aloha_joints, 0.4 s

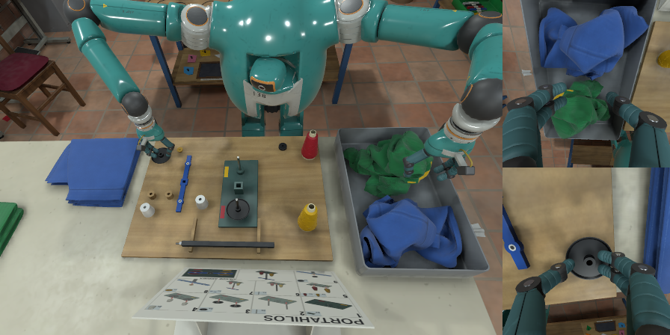R joints 79 108 -97 131 -97 56 -42, 289 -407 852, 1 0 -100, -11 -99 0, 34, tips 0 -26 145, 12 25 147, -12 25 147. L joints 90 80 -64 89 -81 97 -59, 499 369 1037, 0 0 -100, 0 -100 0, 58, tips 0 38 145, 12 -37 147, -12 -37 147. Torso joints 467. Base. Camera 877 -9 1622, -56 -7 -83, -4 100 -6
[1.567, 1.392, -1.115, 1.551, -1.414, 1.695, -1.033, 0.46, 0.000, 0.038, 0.145, 0.012, -0.037, 0.147, -0.012, -0.037, 0.147, 1.386, 1.883, -1.691, 2.293, -1.698, 0.978, -0.726, 0.27, 0.000, -0.026, 0.145, 0.012, 0.025, 0.147, -0.012, 0.025, 0.147, 0.467, 0.000, 0.000, 0.000]

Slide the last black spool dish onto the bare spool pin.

[1.567, 1.392, -1.114, 1.551, -1.414, 1.695, -1.033, 0.46, 0.000, 0.038, 0.145, 0.012, -0.037, 0.147, -0.012, -0.037, 0.147, 1.386, 1.883, -1.691, 2.294, -1.698, 0.977, -0.727, 0.17, 0.000, -0.019, 0.145, 0.012, 0.018, 0.147, -0.012, 0.018, 0.147, 0.467, 0.000, 0.000, 0.000]
